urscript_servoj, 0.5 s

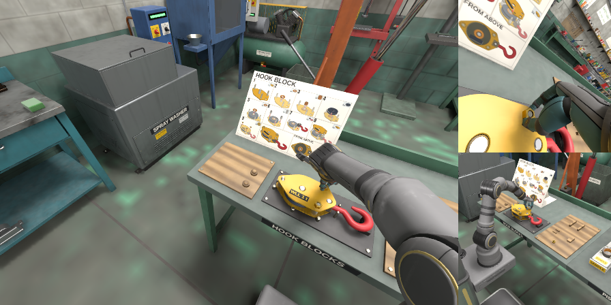R joints -13 17 16 103 -47 51 88, 506 134 61, -2 2 -100, 85 -53 -2, 6, tips 12 26 104, 14 52 105, 6 37 53. Torso joints 484. Base. Camera 9 202 590, 61 38 -69, 53 -85 0
servoj([-0.2268, 0.3019, 0.2724, 1.7961, -0.8262, 0.8819, 1.5282])
rq_move(235)
set_thumb([0.012, 0.026, 0.104])
set_index([0.014, 0.052, 0.105])
set_middle([0.006, 0.037, 0.053])
set_torso([0.484])
set_base([0.000, 0.000, 0.0000])

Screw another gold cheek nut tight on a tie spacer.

servoj([-0.3966, 0.7834, 0.1668, 1.0529, -0.5825, 1.7684, 2.3375])
rq_move(255)
set_thumb([0.017, 0.042, 0.099])
set_index([0.016, 0.034, 0.099])
set_middle([0.006, 0.038, 0.053])
set_base([0.000, 0.000, 0.0001])
